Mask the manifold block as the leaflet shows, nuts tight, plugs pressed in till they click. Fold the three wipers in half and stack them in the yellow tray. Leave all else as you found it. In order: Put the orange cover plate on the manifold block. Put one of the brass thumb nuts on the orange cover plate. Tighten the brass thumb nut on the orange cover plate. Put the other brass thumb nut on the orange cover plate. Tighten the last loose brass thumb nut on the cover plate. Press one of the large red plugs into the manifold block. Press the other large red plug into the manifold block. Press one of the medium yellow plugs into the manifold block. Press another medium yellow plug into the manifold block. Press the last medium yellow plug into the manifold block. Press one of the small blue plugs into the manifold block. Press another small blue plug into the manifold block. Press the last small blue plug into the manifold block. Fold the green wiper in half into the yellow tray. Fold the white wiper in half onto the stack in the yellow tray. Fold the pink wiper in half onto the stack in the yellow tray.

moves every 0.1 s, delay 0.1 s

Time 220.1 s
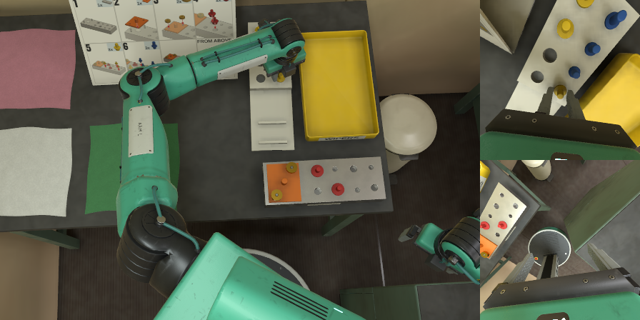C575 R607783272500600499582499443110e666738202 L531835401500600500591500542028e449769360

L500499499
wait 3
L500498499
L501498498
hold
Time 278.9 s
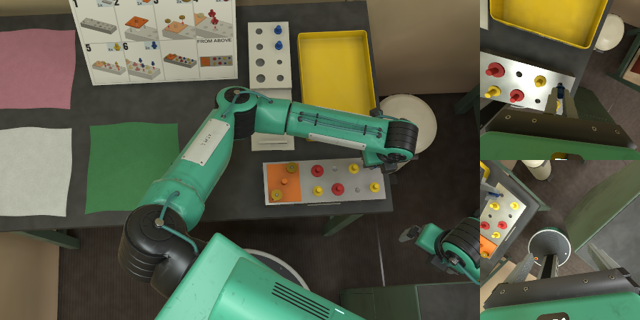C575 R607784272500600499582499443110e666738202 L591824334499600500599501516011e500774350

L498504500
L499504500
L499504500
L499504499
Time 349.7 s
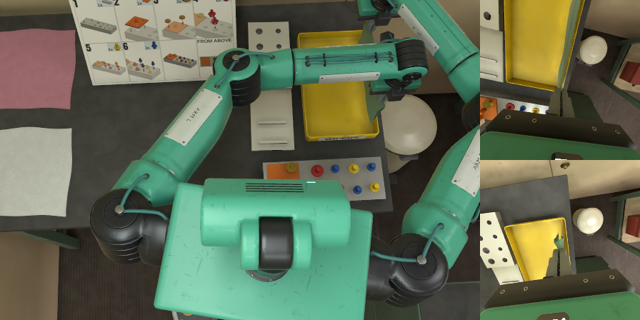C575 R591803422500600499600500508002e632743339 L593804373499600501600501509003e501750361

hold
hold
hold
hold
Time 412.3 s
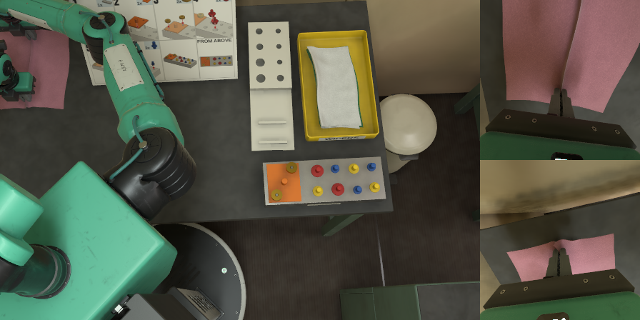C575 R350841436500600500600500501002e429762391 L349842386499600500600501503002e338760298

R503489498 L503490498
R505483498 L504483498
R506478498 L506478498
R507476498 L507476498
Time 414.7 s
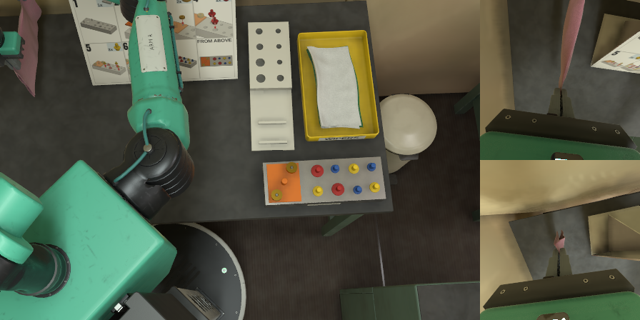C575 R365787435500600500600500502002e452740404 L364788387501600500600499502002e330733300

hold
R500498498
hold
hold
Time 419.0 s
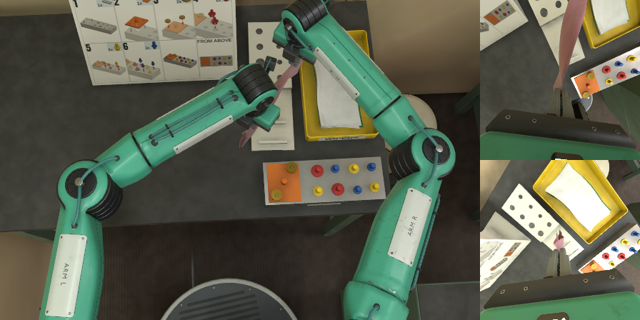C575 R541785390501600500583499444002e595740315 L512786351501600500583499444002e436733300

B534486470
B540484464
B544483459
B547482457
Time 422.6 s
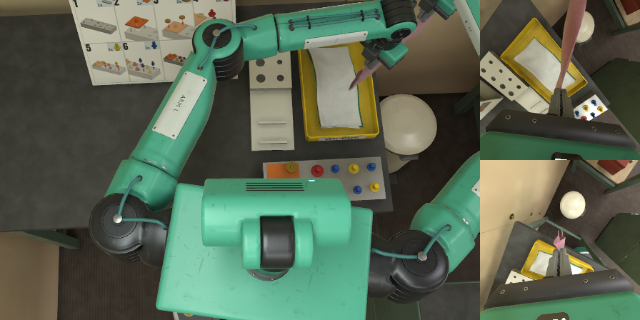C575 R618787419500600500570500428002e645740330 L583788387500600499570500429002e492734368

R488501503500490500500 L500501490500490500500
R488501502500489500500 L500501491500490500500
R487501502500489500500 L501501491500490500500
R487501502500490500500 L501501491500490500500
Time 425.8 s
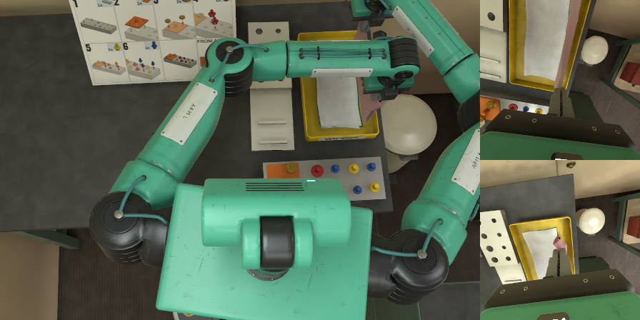C575 R587803421500600500600500510002e632747340 L590804374500600500600500510002e497745364

hold
hold
hold
hold
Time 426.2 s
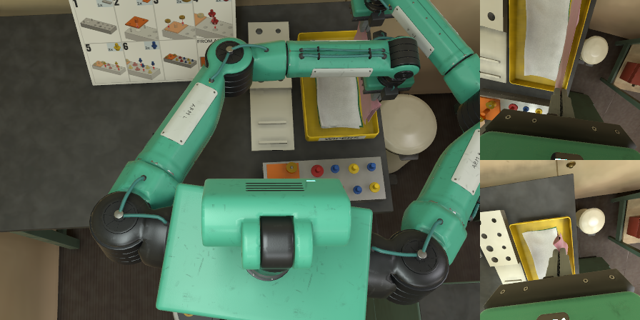C575 R587803421500600500600500510002e632747340 L590804374500600500600500510002e497745364

hold
hold
hold
hold
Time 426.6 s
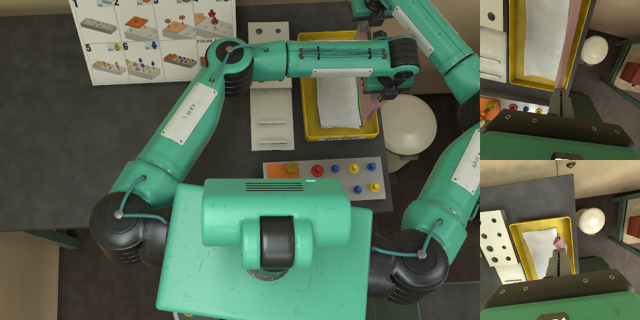C575 R587803421500600500600500510002e632747340 L590804374500600500600500510002e497745364

hold
R499501499 L498501498
R498503499 L498503498
R497506498 L497506498500499500500
R496509498 L496509498
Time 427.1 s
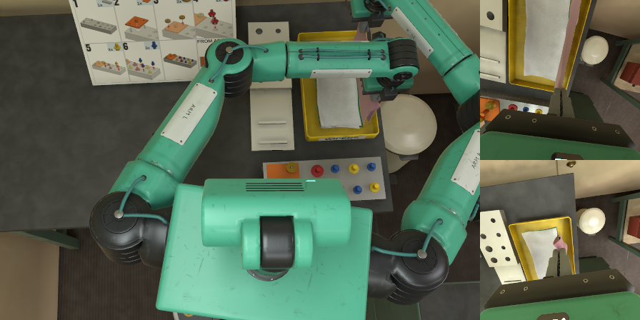C575 R587805421500600500600500510002e632748340 L589806374500600500599500510002e497746364

R495512498501499500500 L495512498
R493513498 L495513498
R492513497500499499500 L493513497
R491512498500500498500 L491512497500499499500
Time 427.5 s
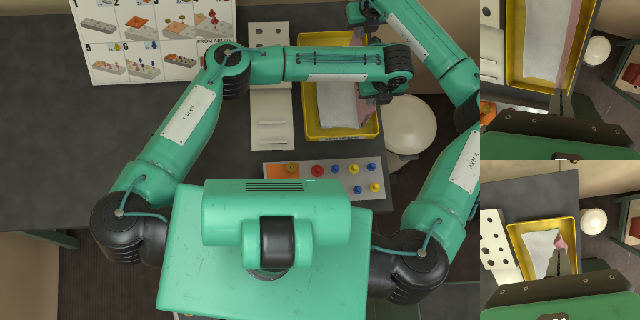C575 R584811420500600500599500511002e631750340 L587812373500600500599500510002e495749364

R489510498501500496500 L489511498500499497500
R488510498501500495500 L488510498500500495500
R488509499501500496500 L488509498501500495500
R488509498500500496500 L488509498500500496500
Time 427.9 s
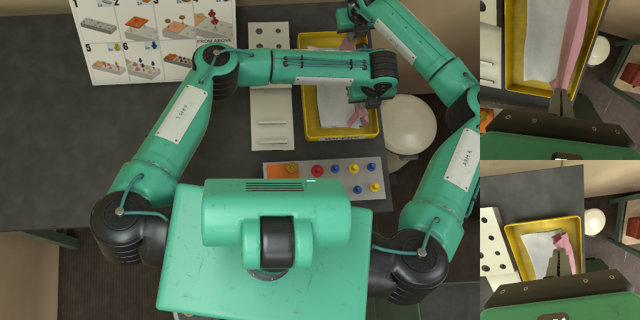C575 R580816420506600501599494510002e627752342 L583817373506600501599494511002e487753366

R489509498500500496500 L489509498500500496500
R488510499501500496500 L488510498500500496500
R488510498501500496500 L488510498500500496500
R488509498501500496500 L488509499500500496500
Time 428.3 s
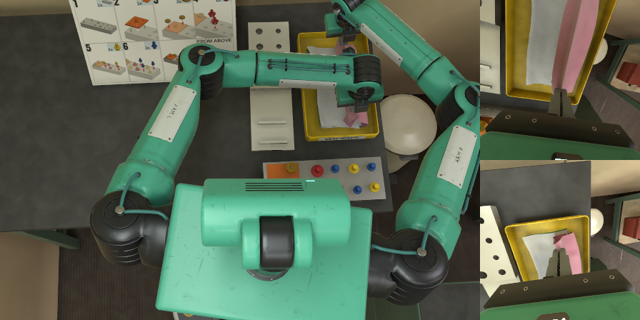C575 R575821420512599501599488510002e622754344 L578821372512599501599488511002e480757368

R487508498500500496500 L488509499500500495500e482506503
R488509499500500496500 L488509498500500495500
R488509499501500496500 L488509499500500496500
R488509498501500496500 L488509499501500496500
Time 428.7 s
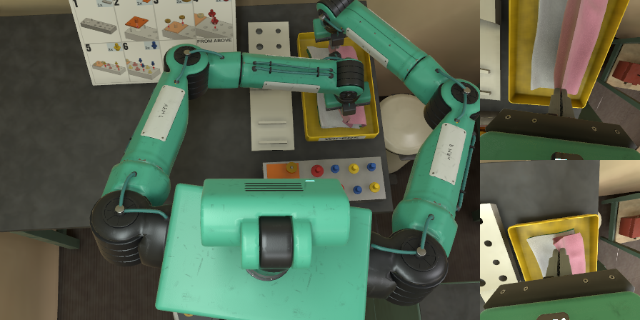C575 R570825419518598501598482510002e616755346 L573826372518598501598482511002e471760369

R488509498501499495500 L488509498501500496500
R488509498500500495500 L487510498500500496500
R487509499500500496500 L488510499500500496500
R488509499501500496500 L488509499500500496500
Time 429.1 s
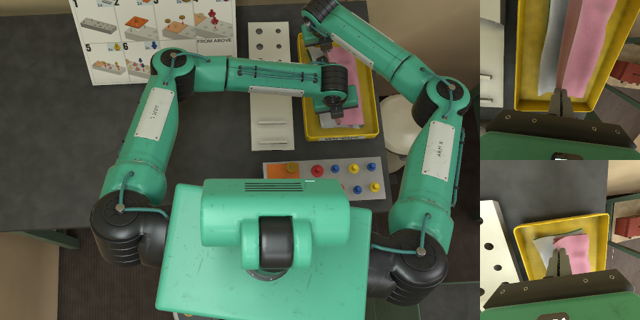C575 R565830419525597501596475510002e610757348 L568831372524597502596476510002e464764368

R489509498501500496500 L488509498500500496500
R489508498500500496500 L489509498500500496500
R490508498500500496500 L490508499501500496500
R491507498501500497500 L491507499501500496500
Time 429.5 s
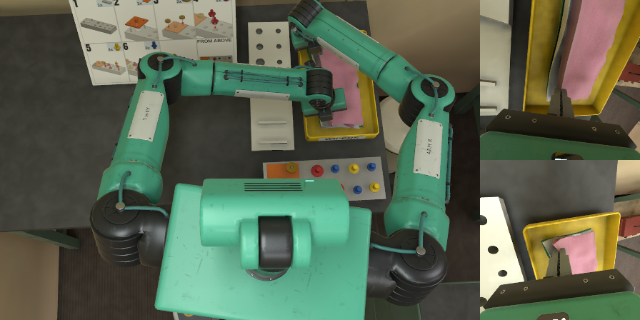C575 R560834419531595502595469510002e603759350 L564835372530595502595470510002e456768367

R493504498501500498500 L494504498
R496502499 L496502499500500499500
hold
hold
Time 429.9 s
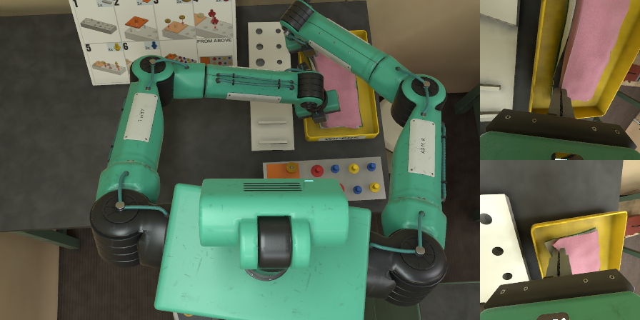C575 R559836419532595502594468510002e601760350 L562836372532595502594468510002e453769367

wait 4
R500499499500500499500
hold
R500499499
hold
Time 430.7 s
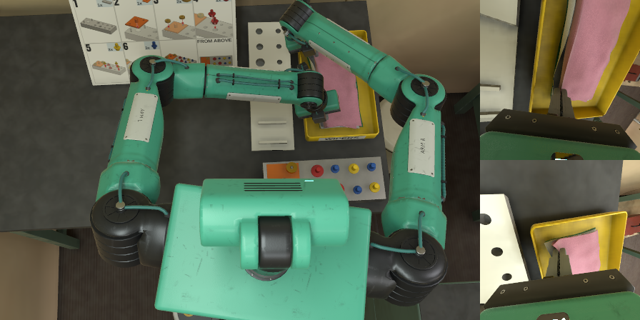C575 R559836419533594502594467510002e600760350 L562836372532595502594468510002e453769367

hold
R499499499500500501500
R498499499 L499500498
R497499499500499500500 L498500498500499499500
R496499500 L497500498
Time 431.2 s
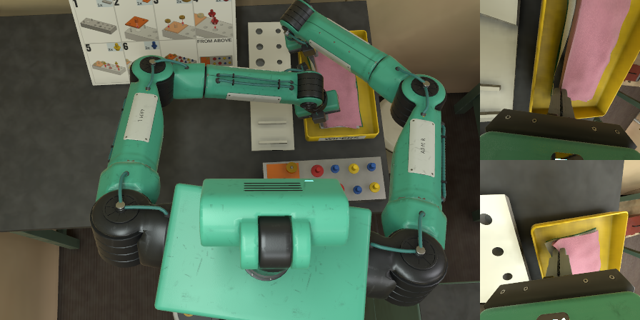C575 R558836419532595502594468510002e600760350 L561837371532595502594468511002e452770367

R496499500
hold
hold
hold
R499499500500499500512 L499499498500500500512
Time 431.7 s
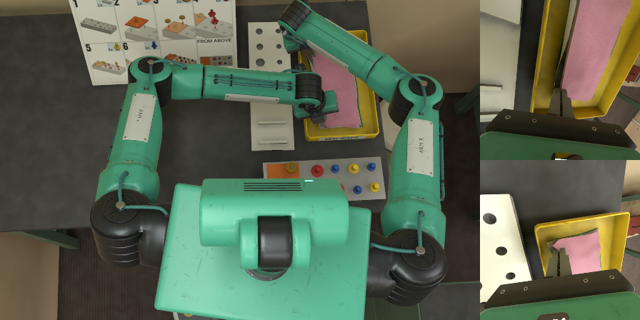C575 R557836419532595502594468511002e599760351 L561837371533595503594467511002e452770367

hold
R500499499
hold
hold
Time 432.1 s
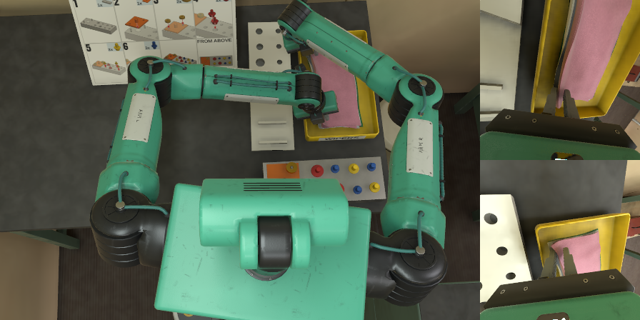C575 R557836419532595502594468511014e599760351 L561837371533595503594467511014e452770367

hold
R498499499
R497498498 L497498499
R495496498 L495497499
R495495499 L495496499
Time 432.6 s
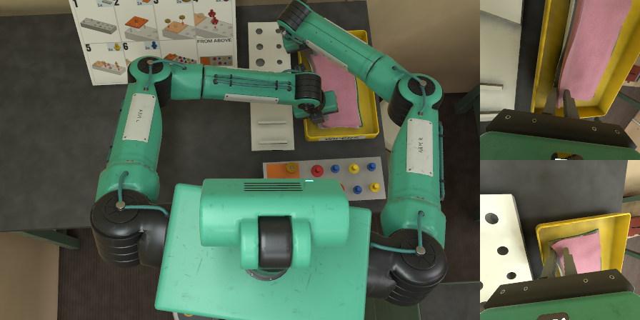C575 R556836419532595502594468511014e599760351 L560836371533595503594467511014e451770367

R494493499 L495494498e496495502
R495492498 L494492498e495493503
R494489498 L494489499
R494487498 L494486499
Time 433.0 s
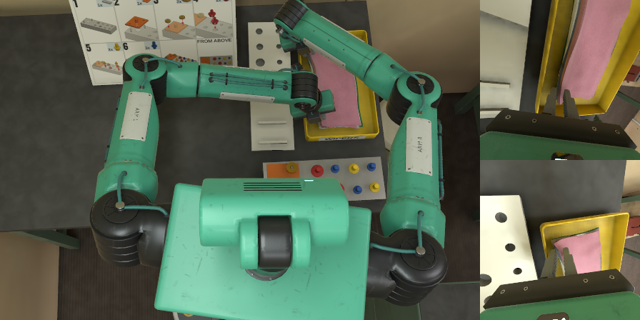C575 R554833419532595502594468511014e598758352 L558834371533594503594467511014e448767368

R494483498e497497502 L493483499
R493480498 L493481498
R493478498 L493479498
R493479498 L493479498
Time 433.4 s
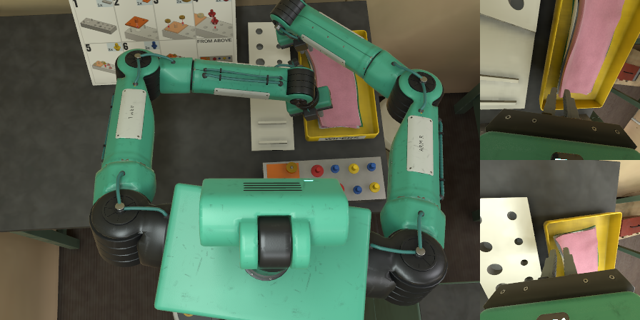C575 R551825419532595502594468512014e598755353 L555826371533594503594467511014e445764369

R494482499500501500500 L494482498
R495485499 L495486499
R497490499 L497490500
L499495499
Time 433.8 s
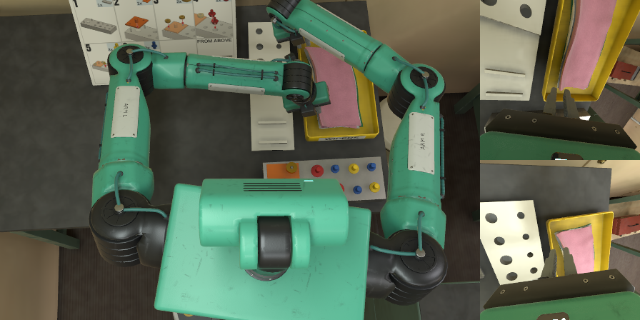C575 R549818419532595502594468511014e598752354 L552819371533594503594467511014e442761370

hold
hold
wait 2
L500500499
hold
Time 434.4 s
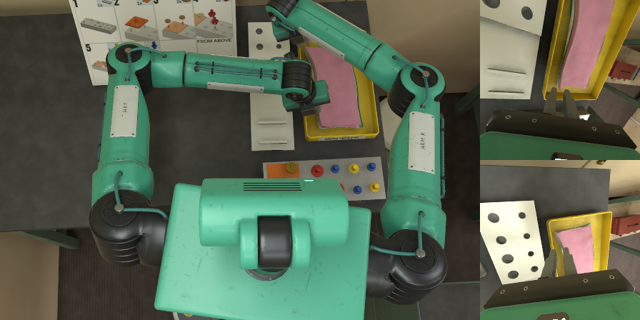C575 R549818419532595502594468511014e597752354 L552819370533594503594467511014e442761370

hold
L501499499
hold
L500499499
R501499498 L499498498500500500540
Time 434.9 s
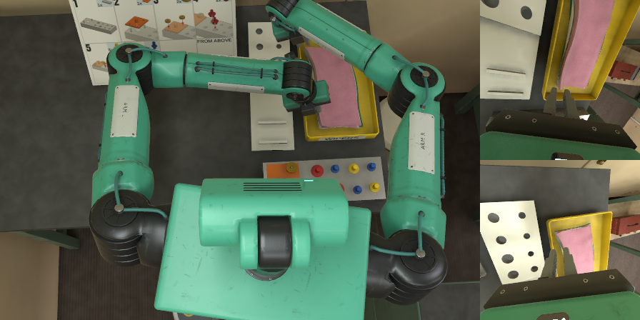C575 R549818419532595502594468511014e597752354 L553819370533594502594467511014e443761370

R501499497 L498496496500500501540
R503500496 L496492492500501502540e501492503
R505501495 L495488488500502503540
R507502493 L493485486500503504540
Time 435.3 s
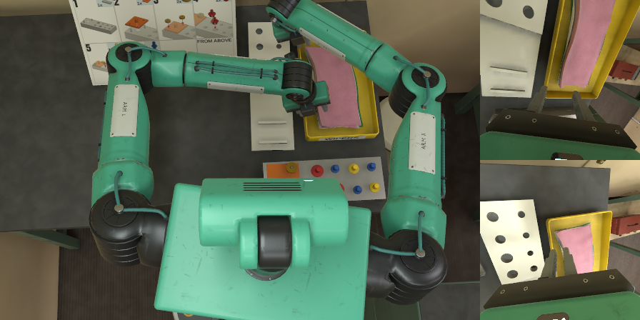C575 R550819418532595502594468511014e599753353 L551817368531595502595469510064e443758371

R508503492 L491482483500504505535
R508503491 L489481481500504505500
R508503491 L487482481501503505500
R508503492 L484484482500503505500
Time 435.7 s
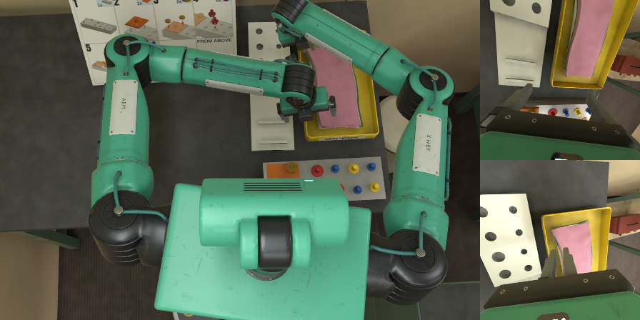C575 R553820414532595502594468511014e604754351 L547809361524597501597476505110e442753373

R509503492 L481486484500504505500
R508503491 L479488484500504504500
R508504491 L478490484500503504500
R509504492 L477490486500502504500e488489501
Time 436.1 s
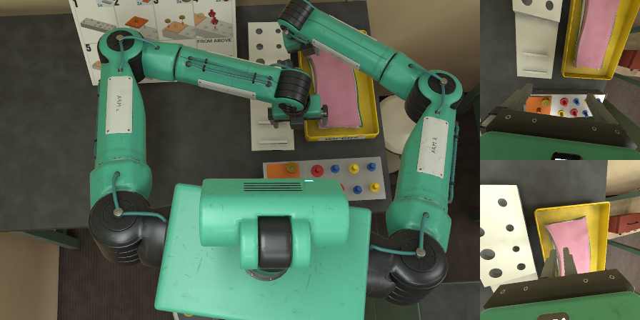C575 R557822411532595502594468511014e609755350 L539804354518598500598482500110e438749373

R508503491 L477490486500502504500
R508503491 L477490486500503504500
R508503491 L477490485500503504500
R509504492 L477491485500502504500
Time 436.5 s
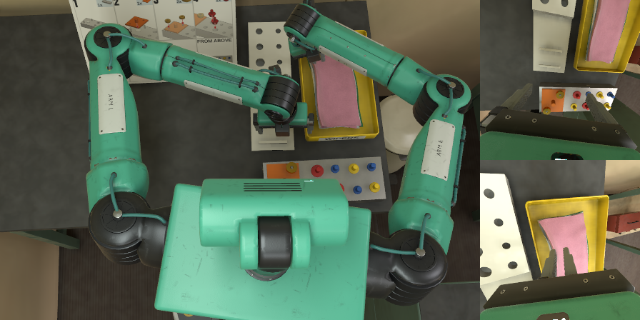C575 R560824408532595502594468511014e613755348 L529799348512599500599488496110e433745373

R509504492 L477491486500502504500
R508504492 L477490486500503503500
R507505492 L476490486500503503500
R505507494 L476490485500503504500
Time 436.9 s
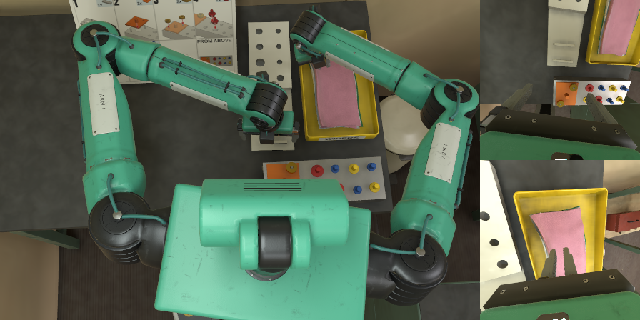C575 R564826405532595502594468511014e617756345 L518795342508600500599492492110e427742372

R503510496e499509497 L477491485500502504500
R502510498 L479491487500502504500
R500509499 L481492488500502503500
R499507499 L485494490500502502500
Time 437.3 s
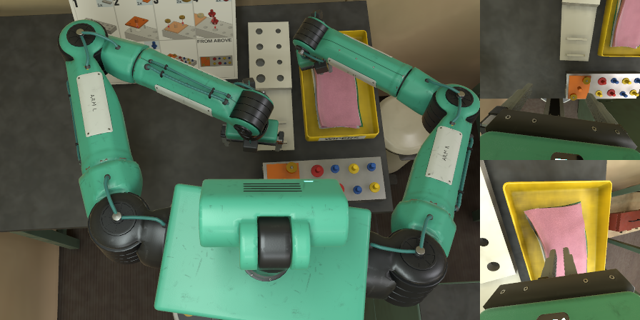C575 R565831404532595502594468511014e617759344 L509791337502600500599498488110e422739372

R500505498 L490496493500501502500
R500502499 L494497495
hold
hold
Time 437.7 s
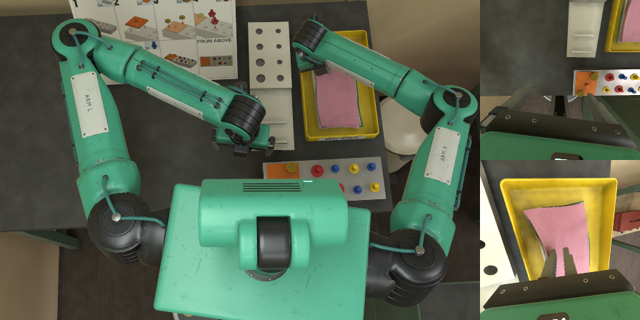C575 R565833404532595502594468511014e617760344 L505790334500600500599500487110e421738371

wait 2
R499499499
R498499499
R498499498
R497500498
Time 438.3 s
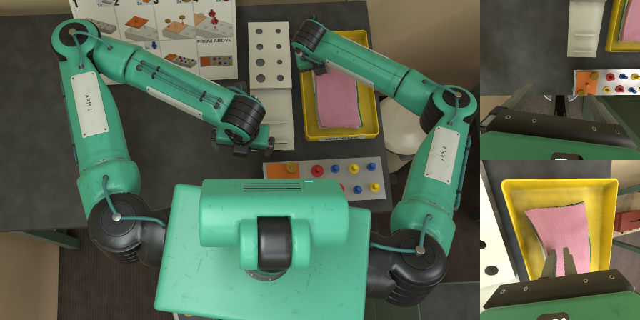C575 R565833404532595502594468511014e617760344 L505790334500600500599500487110e421738371

R496500499
R495500499
R496500498
R496500498
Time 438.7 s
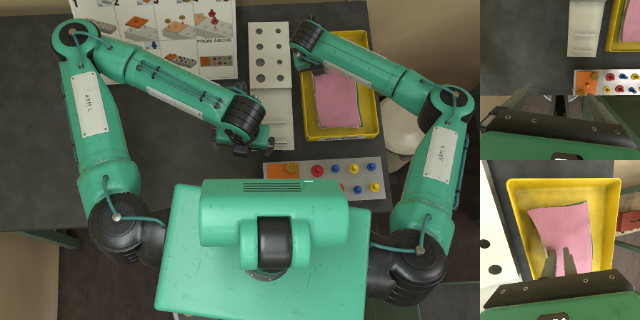C575 R563833403532595502594468511014e615760345 L505790334500600500599500487110e421738371

R496500499
R496501499
R496501499
R496501499
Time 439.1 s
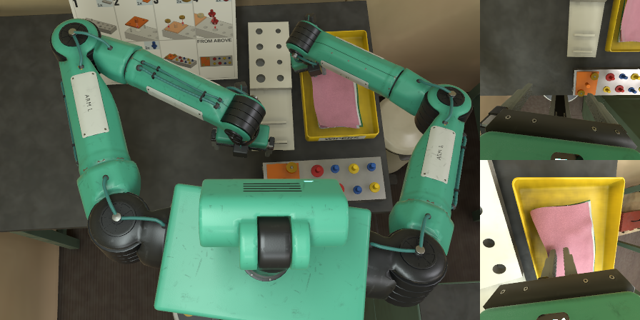C575 R561834403532595502594468511014e614761345 L505790334500600500599500487110e421738371

R496501498
R497501498
R497502499
R498503499
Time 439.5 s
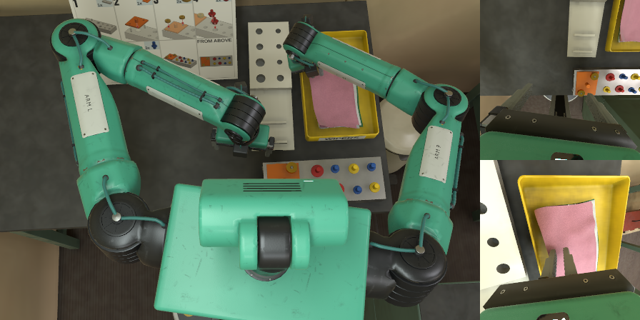C575 R560835403532595502594468511014e612762346 L505790334500600500599500487110e421738371

R498503499
R498502499
R499503499
R500503499
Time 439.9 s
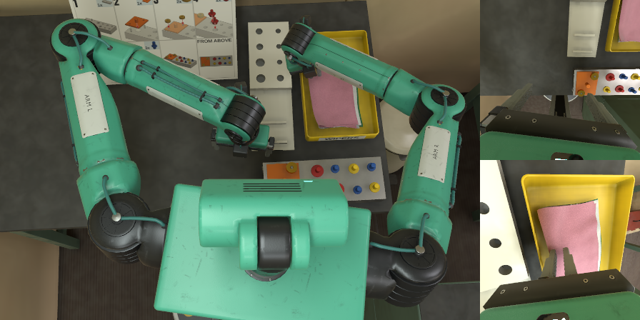C575 R558836403532595502594468511014e611762346 L505790334500600500599500487110e421738371

R500501499
hold
hold
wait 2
R501500499
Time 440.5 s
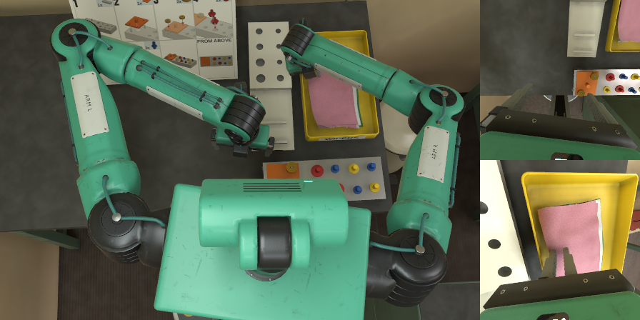C575 R558837403532595502594468511014e611763346 L505790334500600500599500487110e421738371

R501501499
R501502499
R501502499
hold
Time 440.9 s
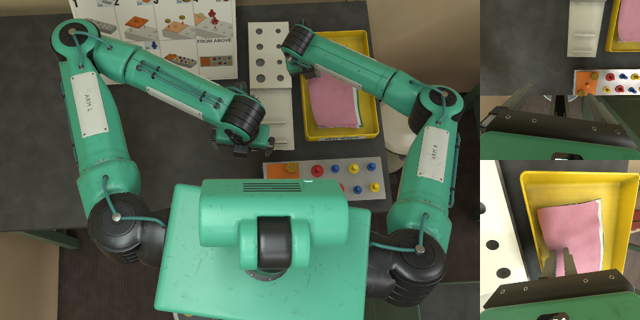C575 R559838403532595502594468511014e611763345 L505790334500600500599500487110e421738371

R501501499
R501502499
R501502499
hold
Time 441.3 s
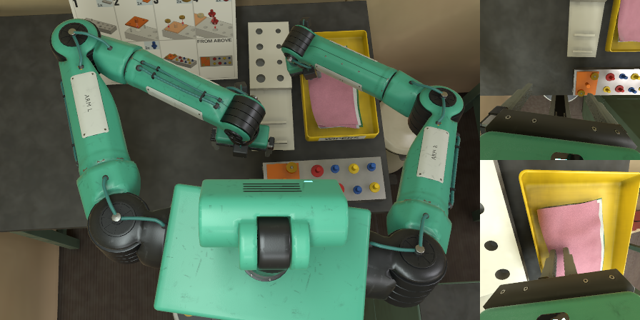C575 R559838403532595502594468511014e611763345 L505790334500600500599500487110e421738371

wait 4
R500499499
R500498499
R499495498
R498491498
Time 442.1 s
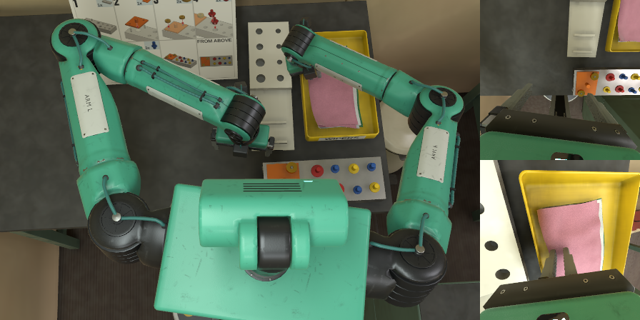C575 R559838403532595502594468511014e611763345 L505790334500600500599500487110e421738371

R498488499
R499486499
R500485499
R500486499
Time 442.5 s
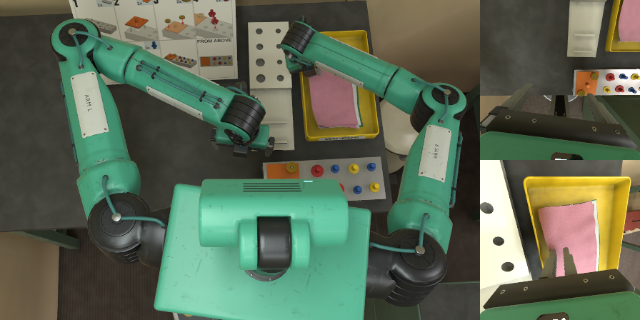C575 R558832403532595503594468511014e612760346 L505790334500600500599500487110e421738371

R501486499
R501486499
R500486499
R500486499
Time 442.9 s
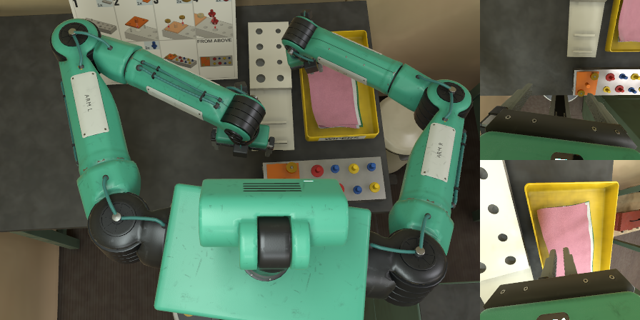C575 R558827403532595502594468511014e613757347 L505790334500600500599500487110e421738371

R500486499
R500486499
R500487499
R500489499
